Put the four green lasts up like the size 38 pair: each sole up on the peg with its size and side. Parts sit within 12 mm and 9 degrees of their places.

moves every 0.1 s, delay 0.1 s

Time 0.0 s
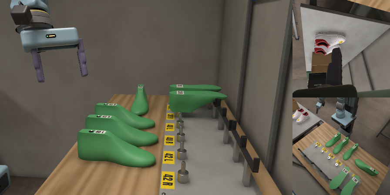C517 R452530371521592466591495542072e362466379

hold
R500501502
R500503505499499500500
R500508515497496499500
R499515527496493497500
R499522539494489496500
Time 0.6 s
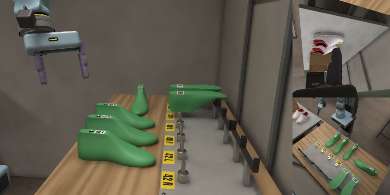C517 R452533376523591464589495546072e363466380

R500528549492486495500
R501530555490484493500
R501530557489481491500
R501529557489479490500
R502529558489478489500
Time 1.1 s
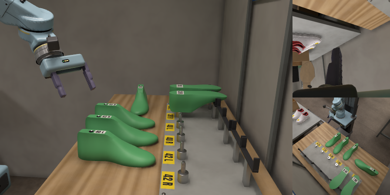C517 R452548404546579460571495571072e369466385

R503528558490478487500
R503528559491478486500
R503528558492479487500
R503529557493481488500
R502530555494483488500
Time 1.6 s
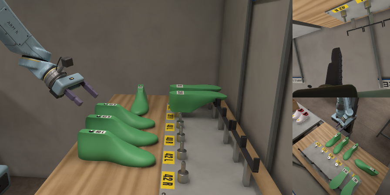C517 R454563436576558471537498593072e385472401

R502530552496486490500
R501528545498490493500
R501524536498493495500
R500517525499495496500
R500509514
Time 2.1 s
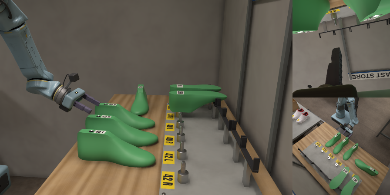C517 R454578460588545485517500599072e397486424

R500504506500499499500
hold
hold
hold
hold
R500503500
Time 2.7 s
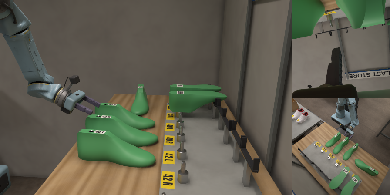C517 R454580462589544486515500599072e398488428

R499508500
R497518501
R496528501
R497534501
R498535501500501500500
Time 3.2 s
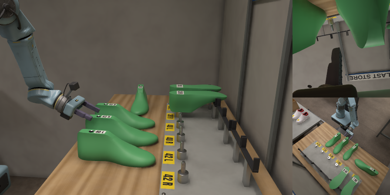C517 R453587463589544486516500599072e401493432

R500533500
R502529500
R504520499
R506513499
R507508499
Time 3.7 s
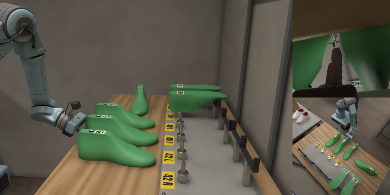C517 R454603463589544485516500599072e407505442

R507505499
R504503499
R504502499
hold
hold
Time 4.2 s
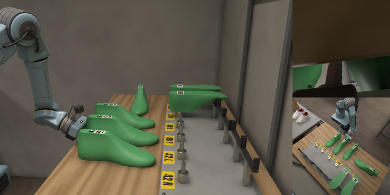C517 R456606462589544486516500599072e409507442

hold
R500500500500500500460
R500500500500500500460
R500500500500500501460
R501500499500500501490
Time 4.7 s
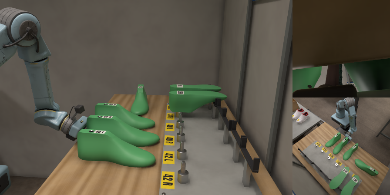C517 R457606462589544486516500599067e409507442

R501500499500500500490
R500500499500500500490
R501499500
R501497500500501501500
R503491500501501503500
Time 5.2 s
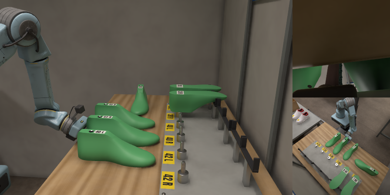C517 R457606462589544486516500599066e409507442

R504482500501500505500
R507474500501500507500e500476473
R508469501502500508500e499473468
R509463501503500510500
R511459500503500512500
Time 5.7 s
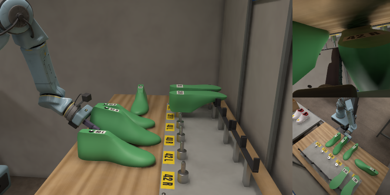C517 R460595462581557486516501599066e409497431

R513456499503500513500
R514456498504500514500
R514457499504500515500
R514459499504499514500
R514463499504499513500
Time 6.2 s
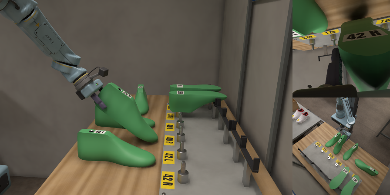C517 R467573461561579489517501599066e406484411

R514467498503500512500
R513471498502500511500
R511476499502500510500
R509479499503500508500
R506484499502500505500
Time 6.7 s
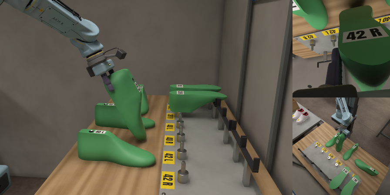C517 R474558460541591493516501599066e408483402

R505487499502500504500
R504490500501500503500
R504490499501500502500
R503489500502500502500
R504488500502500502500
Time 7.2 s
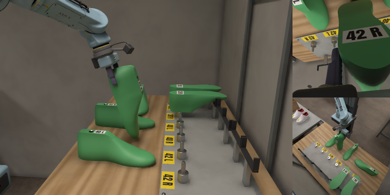C517 R476553460532595494516501599066e411484400

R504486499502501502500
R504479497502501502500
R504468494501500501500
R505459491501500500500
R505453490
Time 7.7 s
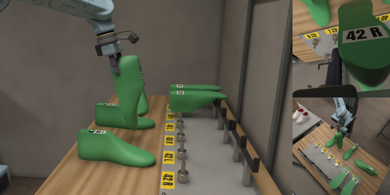C517 R478542458526596495516501599066e412484399

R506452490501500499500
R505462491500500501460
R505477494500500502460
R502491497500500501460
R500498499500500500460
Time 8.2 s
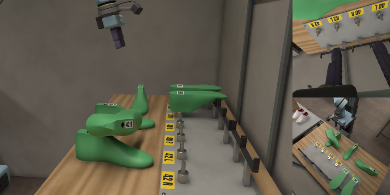C517 R481522453525597496516500599038e410483399

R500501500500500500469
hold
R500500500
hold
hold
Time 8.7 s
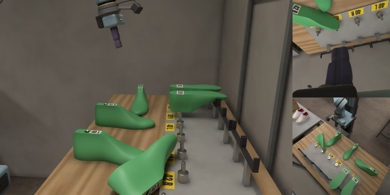C517 R481522453525597496516500599000e410483399

hold
hold
R499502499499501499540
R497506498497503496540
R492515495492507491540
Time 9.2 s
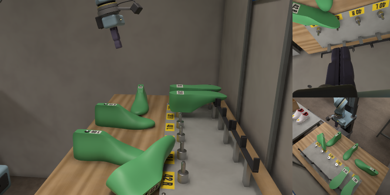C517 R480523453526596495517501598004e409483399

R487525491488511486540
R483535487483513481540
R480541485480513477535
R479543485483509475500
R479544485488503475500
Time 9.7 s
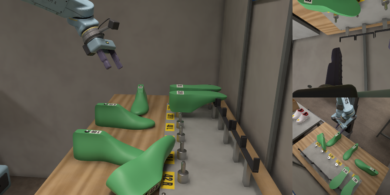C517 R472540447551577462540517590072e400478403

R480543484492497476500
R479546484496492477500
R478546483500488481500e502503506
R476546481504485486500
R476544481506485491500
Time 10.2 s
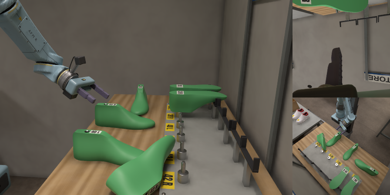C517 R461565438581547465535509593072e396478408

R479536483505487496500
R484527487504491499500
R490516491503495500500
R496508495
hold
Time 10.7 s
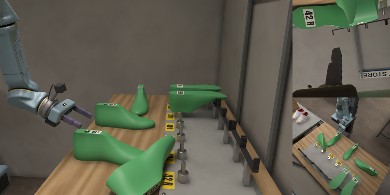C517 R452579431588544484518500598072e400481410

R500500500500500500500
hold
R500500500
R500501500
R499504500
R497510500
R495520501
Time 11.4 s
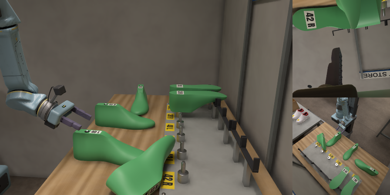C517 R452581431588544484518500598072e401482411

R495529501
R496534501
R498535500
R500533500
R502528500
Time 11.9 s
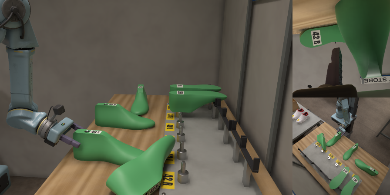C517 R450597431588544484518500598072e412494423

R504520499
R506512499
R507507499
R507505499
hold
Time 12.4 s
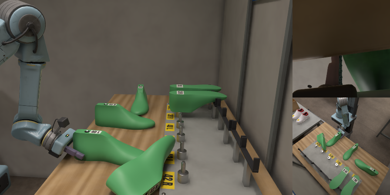C517 R453606431588544484518500598072e418503428

R503501499
R502501499
hold
hold
R501501499500500500460
R501501499500500500460
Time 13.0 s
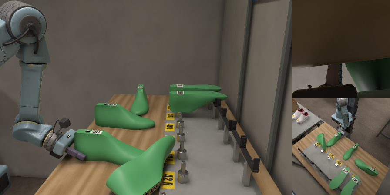C517 R453606431589544485517500599072e419504428

R501500499500500500460
R501500499499501500460
R501500499499501500490e503500497
R501500499500501500490
R501499499500501501490
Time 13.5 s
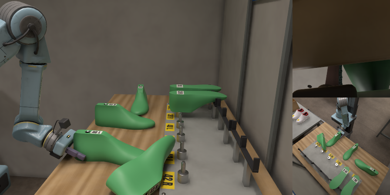C517 R453606431589543485517500599065e419504428

R501497499
R502493499500501502500
R504485500501501505500
R506476500502501507500
R508470499502501507500
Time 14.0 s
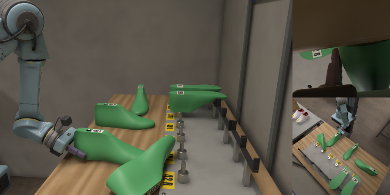C517 R454604431586548486516501599065e418499423

R510466499502502509500
R512462498503502511500
R514459496503502512500
R514460496502503513500
R514461497502503513500e475480467
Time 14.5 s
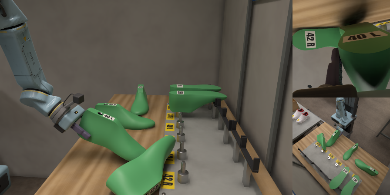C517 R459586431575565489515500599065e405481402

R513462498503502513500e485487467
R513463498503501513500e490491469
R514465499503500513500e495495475
R514469499503500512500
R513474499503500511500
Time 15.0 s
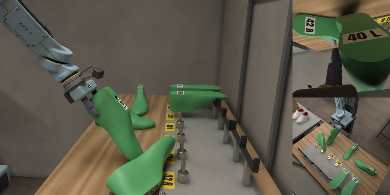C517 R466568429554583490517501599065e397474385

R510478499503500509500
R508483499502500507500
R505487499501500505500
R504489500501500503500
R504490500502499503500
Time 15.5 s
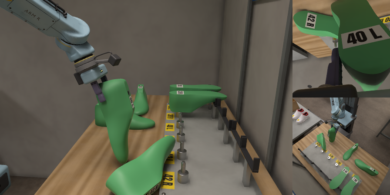C517 R471558428539592493517501599064e400475380

R504490500502500503500
R504490499501500503500
R505486499501500502500
R507480499501500502500
R510471499501500501500
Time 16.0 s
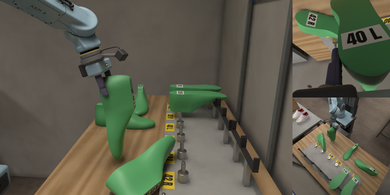C517 R473553428531595494517500599064e402476378

R513461499501500500500e502502496
R515455499
R517453498501500500500
R516454499
R514459498
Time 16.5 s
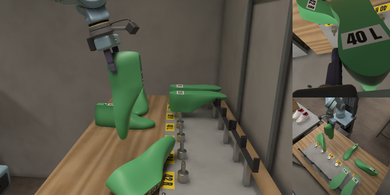C517 R480534427528596495516501599064e404477378

R510470499
R506482500501501499500
R503491500
hold
hold
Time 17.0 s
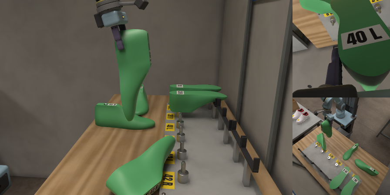C517 R485521427528596495517500599064e406479380

hold
B500504500
B500514500
B500527500
B500539500
B500548500
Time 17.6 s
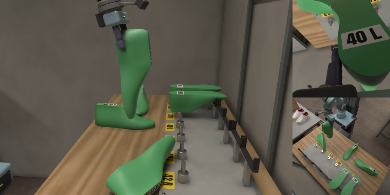C517 R486521432528596495517500598064e407479386

B500555500
B500560500
B500561500
B500561499
B500557499
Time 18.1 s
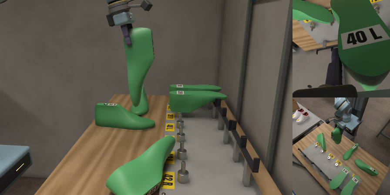C517 R489521462528596495517500599064e410479416

R500497499501500498500 B500552500
B500543500
R499497499 B500532500
B500520500
hold
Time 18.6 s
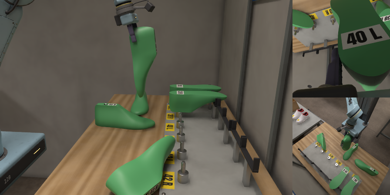C517 R491521488529596495517500598064e412478441

hold
hold
hold
hold
hold
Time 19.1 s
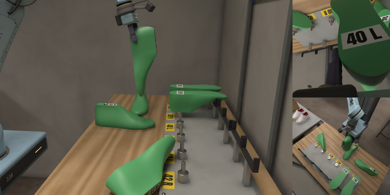C517 R492521489529596495517500598064e412478443

R501497502501502501500
R503497503501506503500
R506498503503513507500
R509498501504521509500
R511499501506531510500
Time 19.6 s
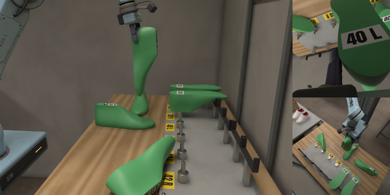C517 R493521490519598494531500595064e419483447

R510499502507538510500
R507498504507541507500
R506498505507542505500
R505498507508542504500
R507498508511541504500
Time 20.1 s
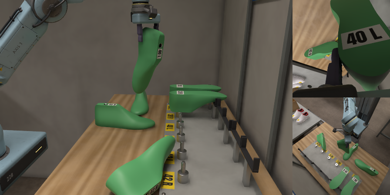C517 R497521492501600499583499556064e428490453

R510498509514540503500
R512498509517538502500
R513497509517536499500e498495481
R512497509517534497500e492490480
R514497510516535495500e483485491
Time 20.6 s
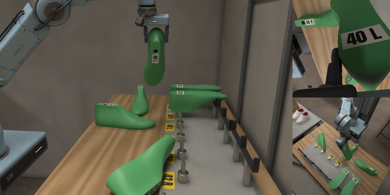C517 R504522497507596528598499480064e429490446

R516498510514538494500e475480507
R517497509511540492500e474480516
R516496506508539493500
R516497504505538494500
R517497504503537494500
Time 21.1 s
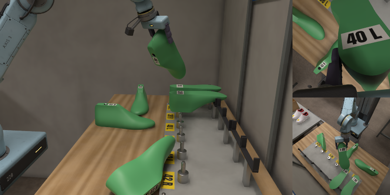C517 R514522502540586531560501420064e419483453

R518497503503537493500
R522498501502537491500
R526499499501535490500
R531502498500527488500
R537505496499519485500
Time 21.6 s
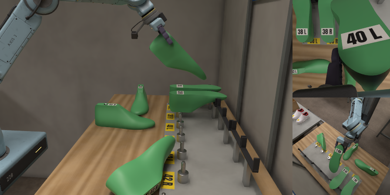C517 R524522503560580501502501400064e419487467

R542508495498510482500
R545510495496503480500
R546511494496500479500
R544513495496500479500
R537516496496500482500
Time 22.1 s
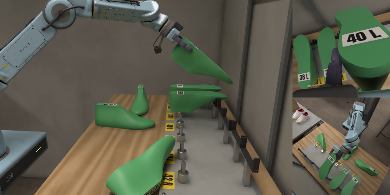C517 R547528500581558488484502401064e430499477

R528519497496500486500
R515523497496500491500
R503529499497500498500
R492528501499500503500
R486525500500500507500
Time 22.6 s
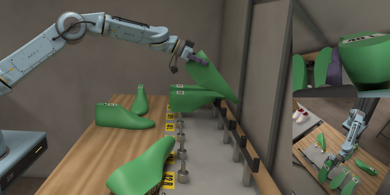C517 R559542499590541486484502401064e435510484

R481522501501500510500
R479521501501500513500
R477524503501500518500
R478523502502500521500
R479522502503500521500
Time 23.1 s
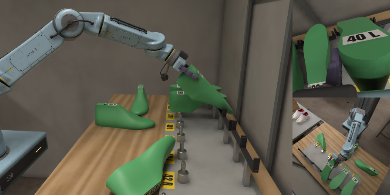C517 R550555500580559487483501401064e434506481

R482524502503499521500
R485523501502499519500
R488523501502500516500
R491520501502500513500
R493517500501500511500
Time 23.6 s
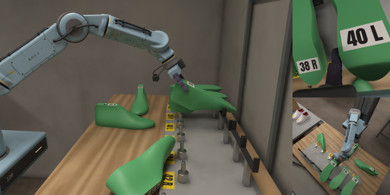C517 R542567501556583491484501401064e439508475

R496511499501500507500
R498505499500500504500
R499502499
hold
hold
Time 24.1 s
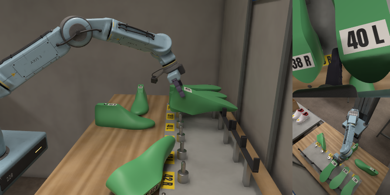C517 R539572501547588492484500401064e442511474

R500500500
hold
R500502500500500499500
R499504499500500497500
R498504499499500497500
R498503499499500497500
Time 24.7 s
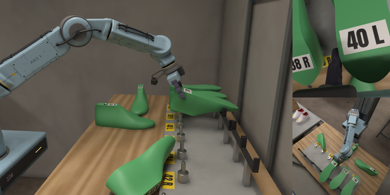C517 R539574501549587492483501401064e441511474

R498503500499500497500
R498504500499500497500
R498504500499500497500
R497504499500500497500
R497503500500500498500
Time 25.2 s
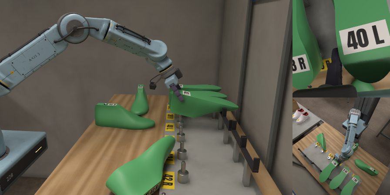C517 R539576501555583491484501401064e439509476

R497503500499500498500
R497504500499500497500
R497504500500500497500
R498505501499500497500
R498505501499500497500
